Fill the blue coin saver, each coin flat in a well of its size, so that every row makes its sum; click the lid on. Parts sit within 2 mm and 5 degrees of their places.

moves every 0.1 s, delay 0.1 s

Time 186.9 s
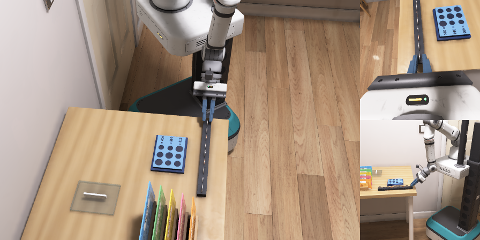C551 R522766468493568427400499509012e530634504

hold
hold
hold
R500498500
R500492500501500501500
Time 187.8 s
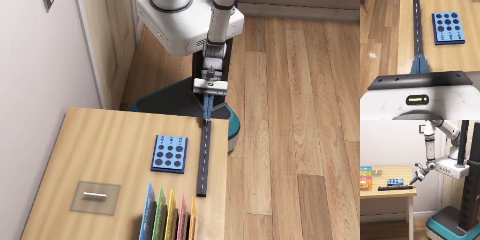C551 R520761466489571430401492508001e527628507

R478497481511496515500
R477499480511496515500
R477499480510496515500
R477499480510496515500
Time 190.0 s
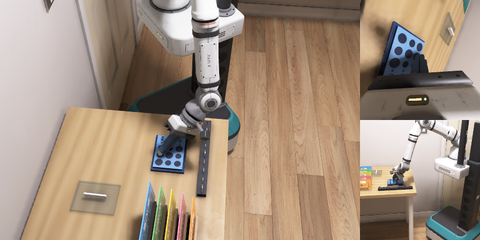C551 R483763435438570464438429466001e511639494

R499503500501500500500
R498504500
R498504501501499501500
R498504501
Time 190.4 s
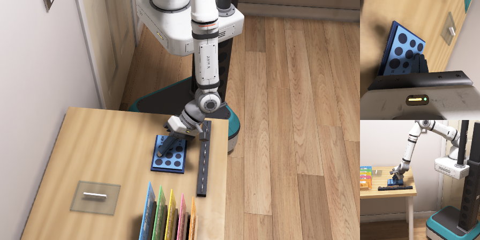C551 R483764435438570465439429466001e510640494

R499503501500500501510
R500501500500500500507
R500500500
hold
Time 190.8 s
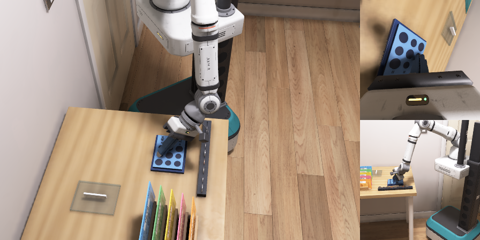C551 R482765435438570464439429465006e511641493

R501500501
R504500502
R507497504499501499506
R510492506498501497500
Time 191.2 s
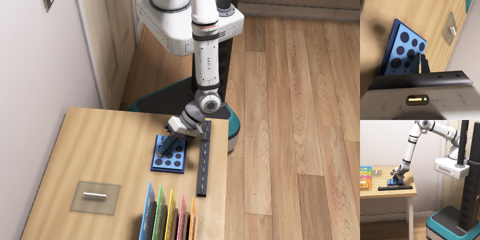C551 R483765436438570464439429465006e511641493

R514488509496502494500
R519487512493503490500
R522489514491504486500
R522494516490504484500
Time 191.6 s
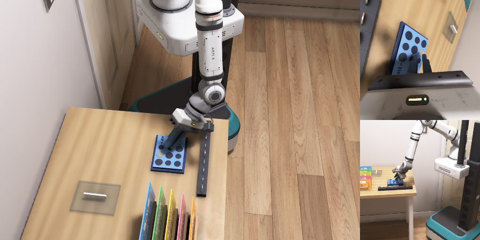C551 R489761440444573461431433472012e513635497

R522498516489504484500
R522500516489504485500
R522499516490504485500
R522499516490504485500
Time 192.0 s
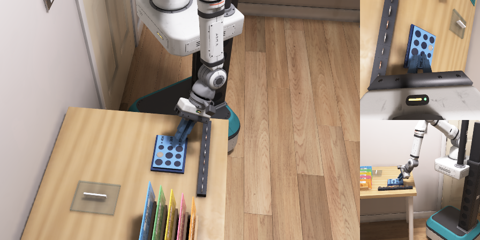C551 R498760446458577452417446485012e514628502

R522499516490504484500
R522500516490505484500
R521499516489505484500
R522499516489504484500
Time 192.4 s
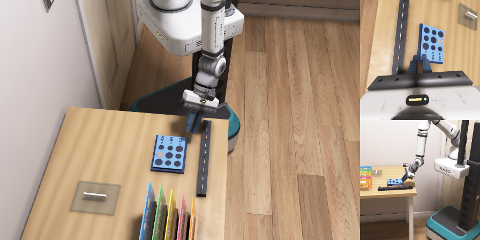C551 R507760452472578443407464496012e516625505

R522499516489504484500
R522499516490504485500
R522503514490504485500
R521508511490504485500
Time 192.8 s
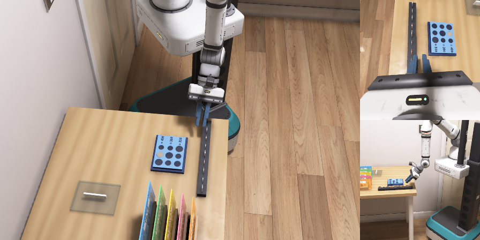C551 R516759459486573433401485505012e521625506

R515513506492504488500
R508515500495502493500
R503512497
hold
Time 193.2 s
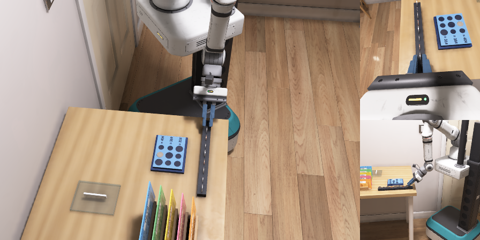C551 R522764461493568427400500509012e526632504

R500501499
hold
hold
R499500500500500500497
R498499500
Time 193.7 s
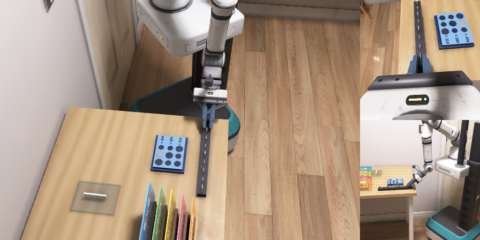C551 R522765460493568427400500509012e526633503

hold
R499500500500500500493
hold
R500499500
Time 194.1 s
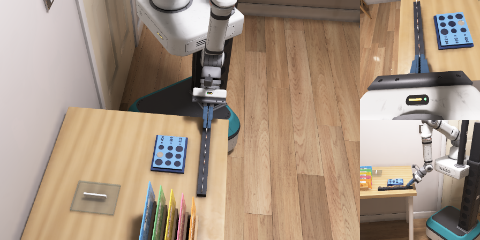C551 R521765460493568427400500509002e526633503

R499493500501500501500
R498486499503499504500
R495484496506498509500
R492487493508497513500
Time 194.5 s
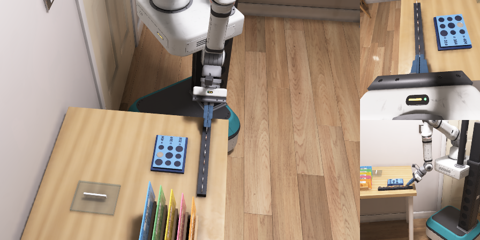C551 R521763460492569428400498509001e525630504

R490493490510497514500
R488497489510497515500
R487500489510496515500
R487501489510496516500
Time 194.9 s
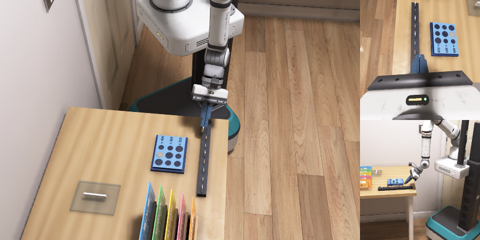C551 R517759457481575436402478503001e522625507

R487500489511496516500
R488500489511496515500
R488500489510496515500
R487501489510496516500
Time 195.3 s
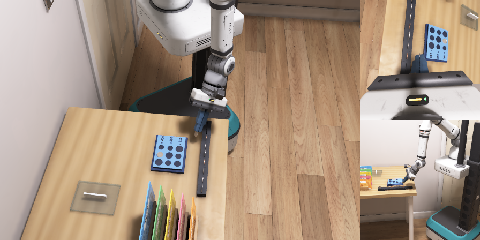C551 R512760452468578446409458494001e521625506

R487501489510496516500
R487501489511496516500
R487500490511496516500
R487501490511496516500
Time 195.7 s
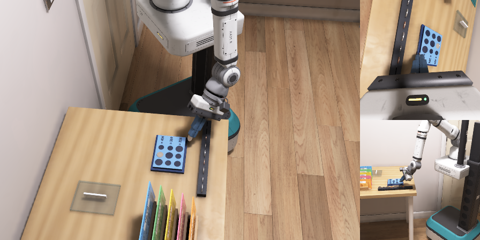C551 R507760448453576455421441482001e522629504

R486503489510496515500
R485506489509496514500
R486509490507497510500
R490511493504498506500
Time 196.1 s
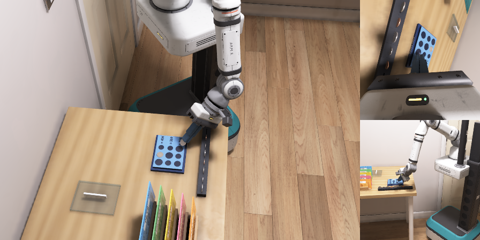C551 R501761443440571463436430470001e523635500

R494508496
hold
hold
hold
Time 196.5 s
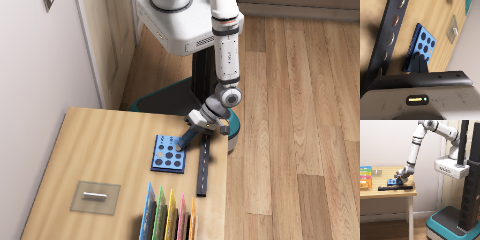C551 R498764441437569464440427466001e522640497

R500501499
R499503498500500500510
R499503499500500500507
hold
hold
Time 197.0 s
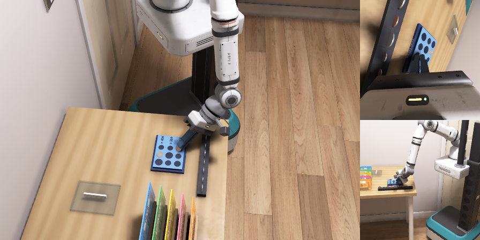C551 R498765441437569464440427466008e522641497

hold
R503500501
R505500503500500500507
R508496504499500499500
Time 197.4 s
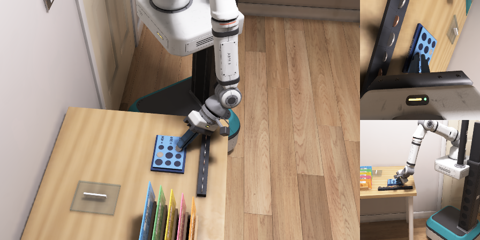C551 R498765441437569464440427466005e522641497

R510491506497501496500
R512488507494502492500
R513488508492503488500
R513491507490504485500
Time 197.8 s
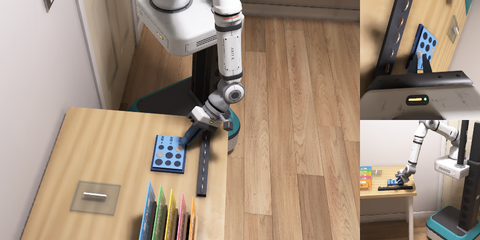C551 R502762443440571462436429470012e524637500

R513494507490504484500
R512498507490504484500
R511500507490504485500
R511500507489504485500
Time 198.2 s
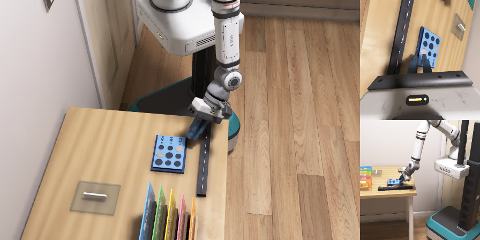C551 R507760446454576454421441482012e522629504

R511500507489504484500
R511499507490504484500
R510499507490504484500
R510500507490504484500
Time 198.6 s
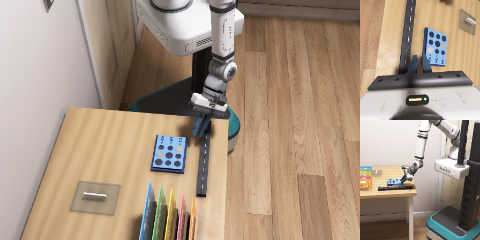C551 R512760449468577445410458494012e521626505

R511501507489504484500
R511501506489504485500
R511502506489504485500
R511505504490504485500
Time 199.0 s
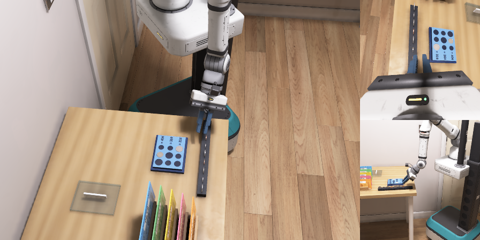C551 R516760452481574435402478503012e521626505

R510510502491504485500
R507513498493503489500
R503514496496501494500
R500509496
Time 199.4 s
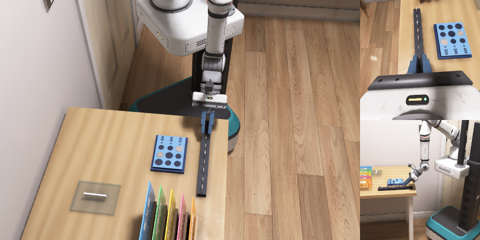C551 R520763453492568427400498509012e522632502

hold
R500500500
hold
hold
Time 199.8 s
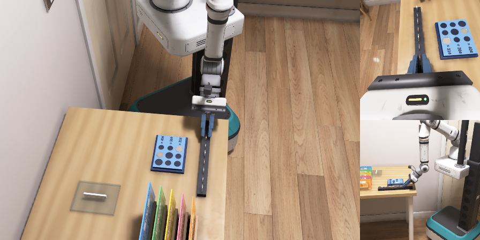C551 R520766452493567426400500509012e522634500

R500500500500500500488
hold
hold
hold
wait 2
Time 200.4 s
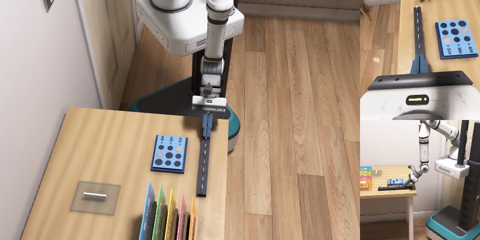C551 R520766452493567426400500509001e523634500

R499496500501500501500
R499488499502499503500
R496483497505498506500
R492485494508497511500
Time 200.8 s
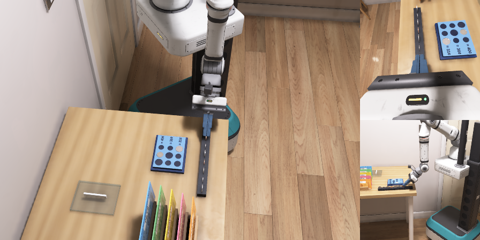C551 R520764451492568427400498509000e522632502

R489492490511496514500
R488497488512495516500
R487499488512495516500
R486500489512495516500
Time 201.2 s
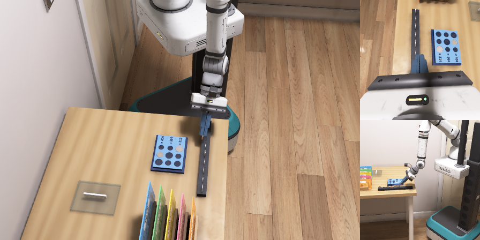C551 R516760448483575436402480503000e519626505

R486501488512495516500
R486501488512495516500
R485500488512495516500
R485500488513495516500
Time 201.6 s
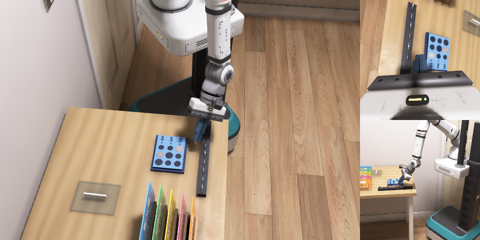C551 R510760443469579447409459491000e518627504

R485500488513495517500
R486501489512495517500
R486501489512495517500
R485503488512495516500
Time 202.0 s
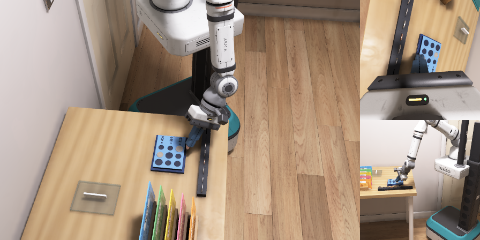C551 R505760438454579458422442477000e518632501

R485507488510495513500
R486512491507497509500
R490511494503498505500
R495506497501499502500
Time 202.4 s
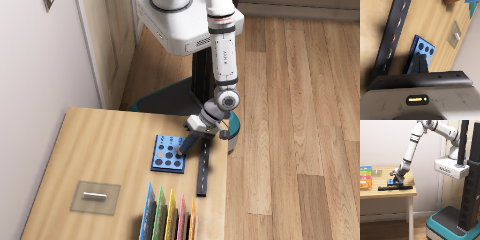C551 R499763434442574466435433465000e519639496

hold
hold
hold
R500501500
R499502500500500500510
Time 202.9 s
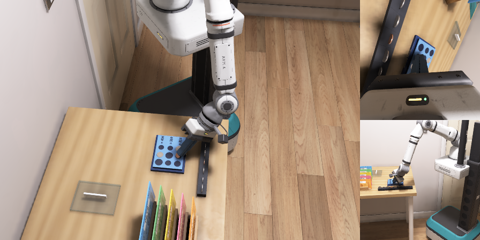C551 R498765433441574467436432463000e518641495

R499502500500500500507
hold
hold
hold
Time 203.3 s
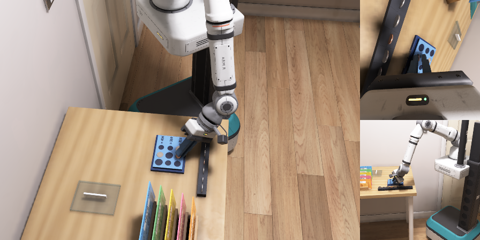C551 R497765433441574467436432463006e518642495

hold
hold
R503500502
R506500504500500500507
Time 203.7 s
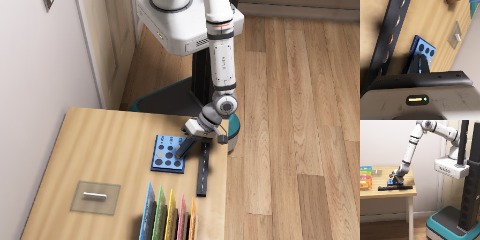C551 R497765433441574466436432463005e518642495

R510494506498501497500
R513488507495502494500
R514486508492503490500
R515490508490504487500
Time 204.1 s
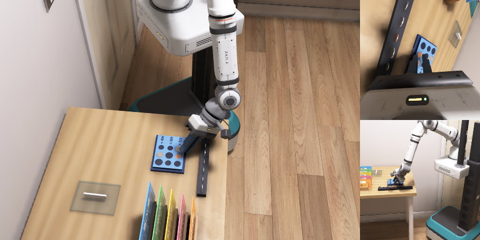C551 R501763436445575464432434467012e520638497

R514494508489505484500
R513497507488505483500
R512499507488505484500
R512500507488505484500
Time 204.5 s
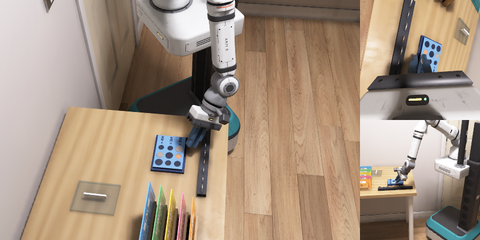C551 R507760439459579455417447482012e519631501

R512499507488505484500
R512499507488505484500
R512499507488505484500
R512499507488505484500
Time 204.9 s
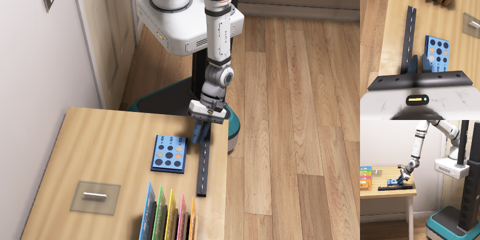C551 R512760441473578444407464495012e518628503

R512500506488505484500
R512501506488505484500
R512505504487505484500
R511509502488505485500
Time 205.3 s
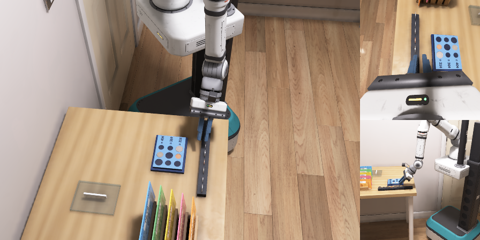C551 R517760444486573433401485505012e518628503

R507514499492503489500
R504514496495502494500
R500510496
hold
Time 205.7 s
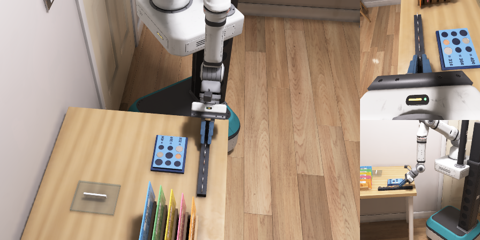C551 R520765443492566426400499510012e520634499

R500500500
hold
hold
R500500500500500500488
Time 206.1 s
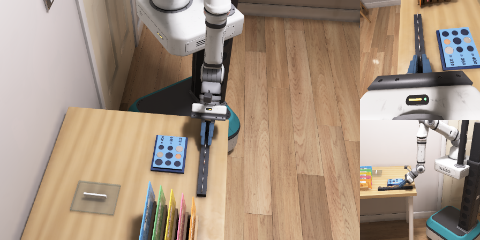C551 R520766443492566426401499510012e520636499

hold
hold
hold
hold
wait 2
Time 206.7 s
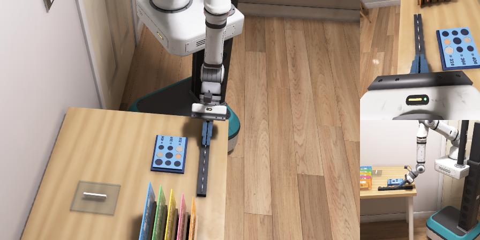C551 R519766443492566426401499510001e520636499

hold
R500495500501499500500
R499487500502499502500
R495483500505498506500
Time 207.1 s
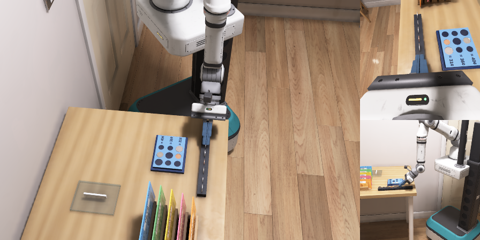C551 R519765443492567426400499509000e520635499

R490486500509496510500
R485492499512495513500
R483497499513495515500
R483500499513495515500
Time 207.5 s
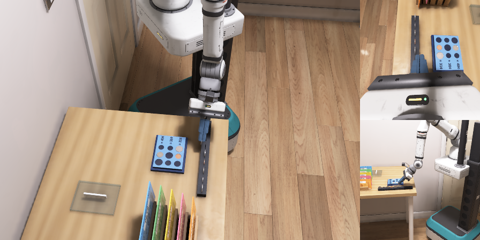C551 R515760443485574434401483503000e517628503

R483500499513495515500
R481500499513494515500
R481500499513494515500
R482501499512494515500
